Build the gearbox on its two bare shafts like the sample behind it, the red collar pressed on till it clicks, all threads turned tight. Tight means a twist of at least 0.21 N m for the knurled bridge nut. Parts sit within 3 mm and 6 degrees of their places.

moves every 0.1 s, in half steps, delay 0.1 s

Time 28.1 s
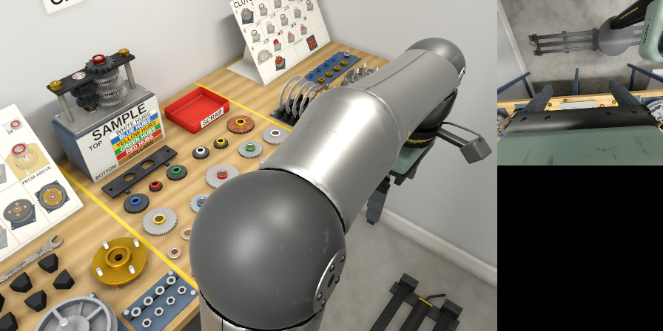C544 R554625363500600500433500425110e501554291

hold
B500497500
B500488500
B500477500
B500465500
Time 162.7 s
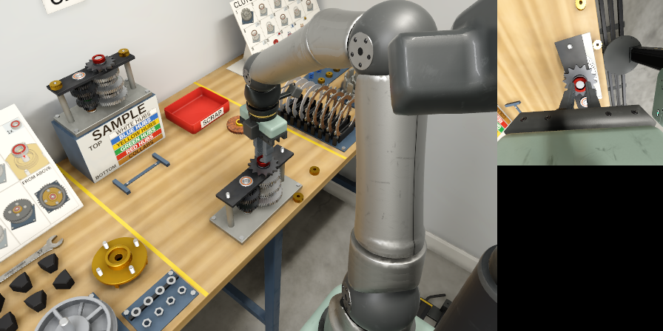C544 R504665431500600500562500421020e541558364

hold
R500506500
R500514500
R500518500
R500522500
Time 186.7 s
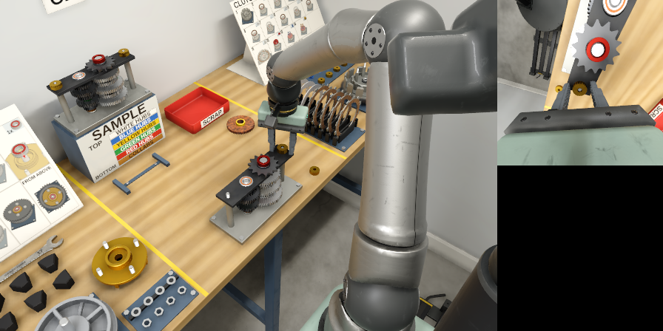C544 R516672444500600500401500510038e550563377

R498500501500398500500
R500500500500400500500e528508508
R500500500500400500500
R502500499500398500500
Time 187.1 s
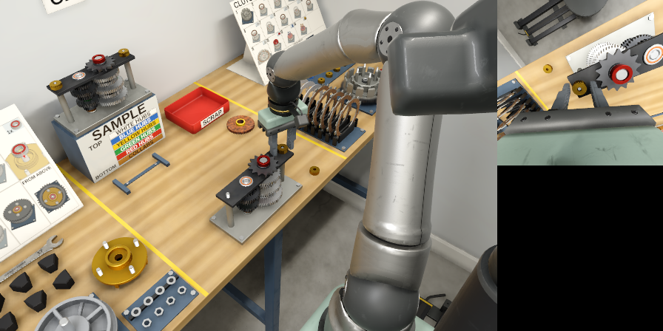C544 R516672444500600500423500437038e556565379

R500500500500398500500
R500500500500400500500e534512515
R500500500500400500500
R502500499500400500500
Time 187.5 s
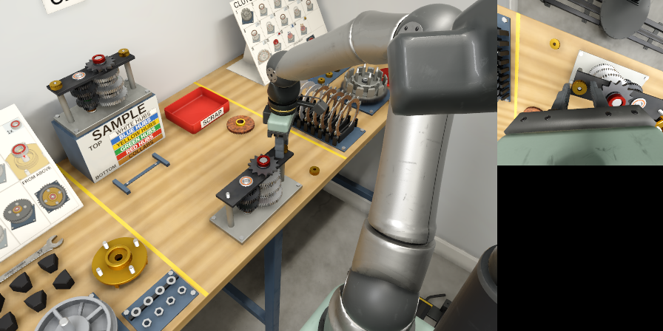C544 R516672444500600500490500401038e562567381

R500500500500398500500
R500502500500398500500e539522518
R500500500500400500500
R500500500500400500500
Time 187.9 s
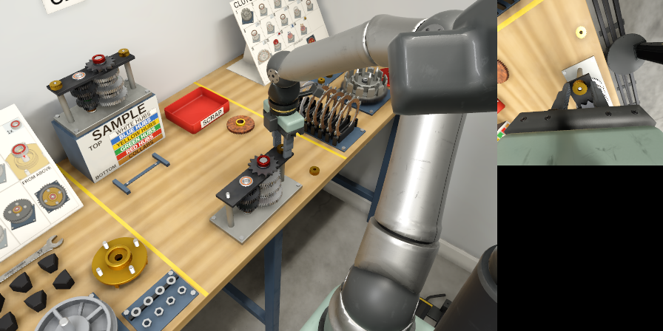C544 R516672444500600500563500422038e570572385

R500500500500400500500e539530520
R500500500500400500500
R500500500500398500500
R500502500500398500500
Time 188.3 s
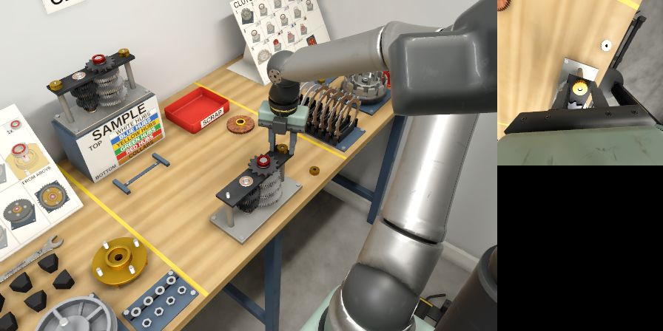C544 R516672444500600500599500490038e579578389

R500502500500400500500e539540524
R500500500500400500500
R500500500500410500500
R500500500500432500500
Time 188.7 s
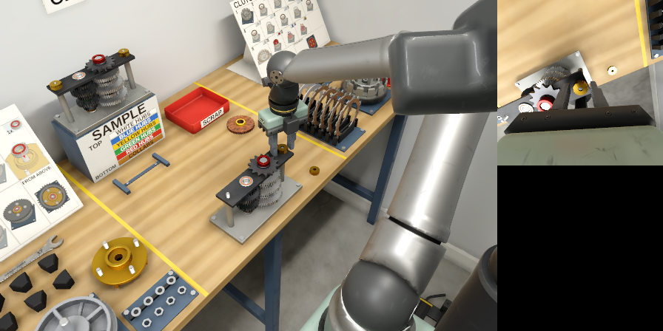C544 R516672444500600500580500560038e586586394

R500500500500458500500
R500500500500482500500
hold
hold
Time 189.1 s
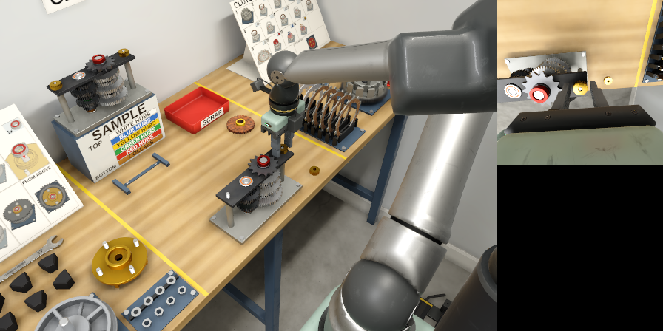C544 R516672444500600500566500575038e588588395

R500500500500500500478
hold
hold
hold
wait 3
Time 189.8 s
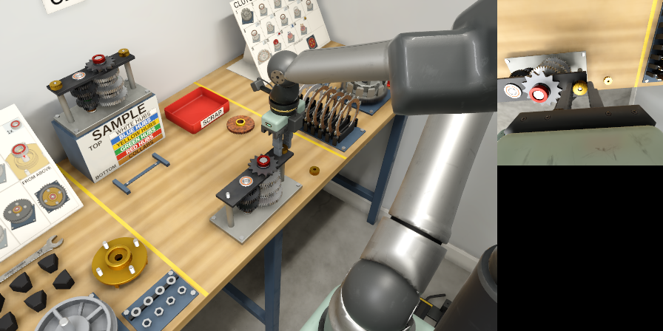C544 R516672444500600500567500575027e588588395

hold
R498500499500524500500
R498502499500568500500
R498502499500596500500e472466483
R499502498500604500500
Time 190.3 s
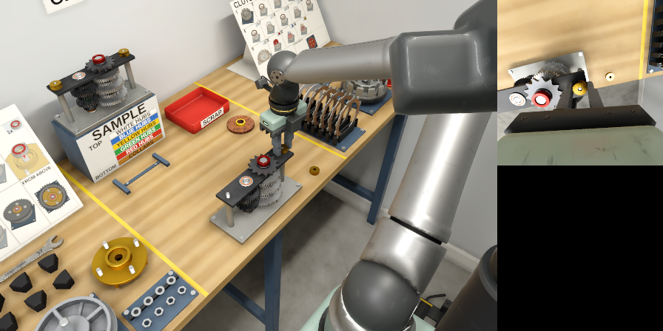C544 R516672444500600500588500548027e584584392

R499502498500604500500
R499502498500604500500
R499502498500606500500
R499502498500606500500e463472482
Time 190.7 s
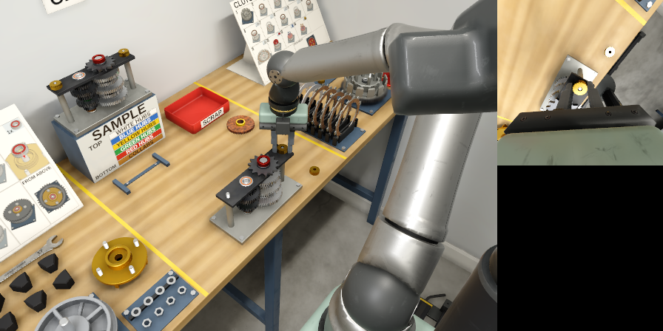C544 R516672444500600500595500470027e575575387

R499502498500604500500
R499502498500606500500
R499502498500606500500
R499502498500604500500
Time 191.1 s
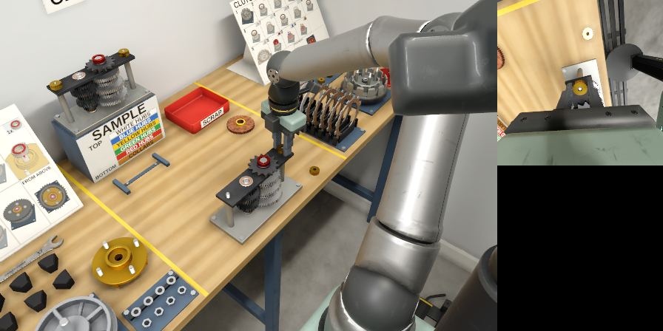C544 R516672444500600500544500410027e567570383

R499502498500604500500e469484486
R499502498500606500500
R499502498500606500500
R499502498500604500500
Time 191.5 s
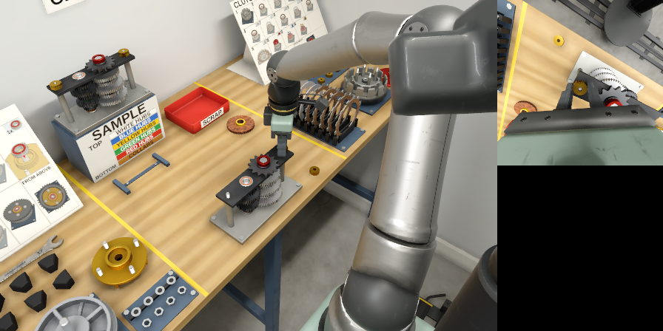C544 R516672444500600500465500406027e559566380

R499502498500604500500
R499502498500606500500e474492491
R499502498500604500500
R499502498500604500500
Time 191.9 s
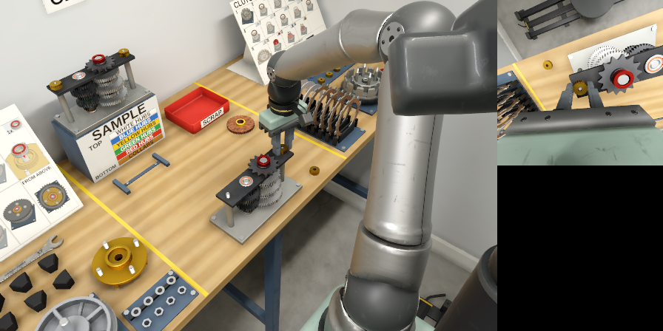C544 R516672444500600500408500460027e553564378

R499502498500604500500
R499502498500604500500e479494494
R499502498500604500500
R499502498500604500500
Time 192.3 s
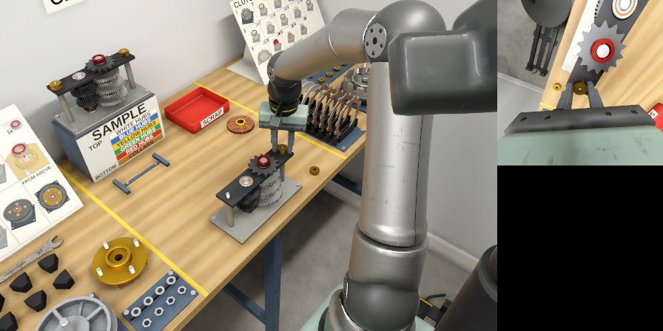C544 R516672444500600500408500539027e547563376

R499502498500604500500
R499502498500606500500
R498502499500606500500e484500496
R498502499500604500500
